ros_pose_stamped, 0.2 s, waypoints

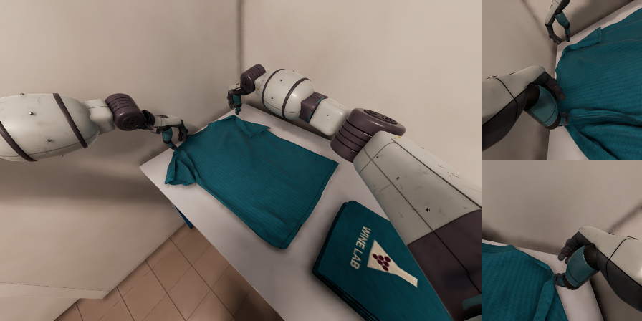R 1019 33 84, 13 6 -99, 89 44 14, 36, tips 21 30 153, 30 86 155, 5 86 154. L 755 276 71, 4 -2 -100, -91 40 -4, 35, tips 21 -30 153, 30 -86 155, 6 -85 154. Base. Head 0 49. Camera 225 1 553, 66 0 -75, 0 -100 0
right_pose: {position: {x: 1.0191, y: 0.0326, z: 0.0845}, orientation: {x: 0.525, y: 0.848, z: 0.060, w: 0.041}}
right_gripper: {position: 0.0359}
right_thumb: {thumb_x: 0.0214, thumb_y: 0.0298, thumb_z: 0.1534}
right_index: {index_x: 0.0299, index_y: 0.0860, index_z: 0.1548}
right_middle: {middle_x: 0.0055, middle_y: 0.0862, middle_z: 0.1541}
left_pose: {position: {x: 0.7550, y: 0.2763, z: 0.0706}, orientation: {x: -0.546, y: 0.838, z: -0.016, w: 0.011}}
left_gripper: {position: 0.0352}
left_thumb: {thumb_x: 0.0212, thumb_y: -0.0301, thumb_z: 0.1532}
left_index: {index_x: 0.0299, index_y: -0.0859, index_z: 0.1546}
left_middle: {middle_x: 0.0058, middle_y: -0.0854, middle_z: 0.1541}
base: {forward: 0.0000, left: 0.0000, turn_left: 0.000}
head: {pan: 0.001, tilt: 0.848}

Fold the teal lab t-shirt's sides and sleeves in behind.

right_pose: {position: {x: 1.0061, y: 0.0136, z: 0.1025}, orientation: {x: 0.543, y: 0.836, z: 0.063, w: 0.040}}
right_gripper: {position: 0.0362}
right_thumb: {thumb_x: 0.0215, thumb_y: 0.0297, thumb_z: 0.1532}
right_index: {index_x: 0.0299, index_y: 0.0862, index_z: 0.1548}
right_middle: {middle_x: 0.0060, middle_y: 0.0872, middle_z: 0.1539}
left_pose: {position: {x: 0.7428, y: 0.2735, z: 0.0876}, orientation: {x: -0.546, y: 0.838, z: -0.010, w: 0.009}}
left_thumb: {thumb_x: 0.0210, thumb_y: -0.0303, thumb_z: 0.1538}
left_index: {index_x: 0.0300, index_y: -0.0862, index_z: 0.1541}
left_middle: {middle_x: 0.0058, middle_y: -0.0853, middle_z: 0.1541}
base: {forward: -0.0001, left: 0.0000, turn_left: 0.000}
head: {pan: 0.002, tilt: 0.846}
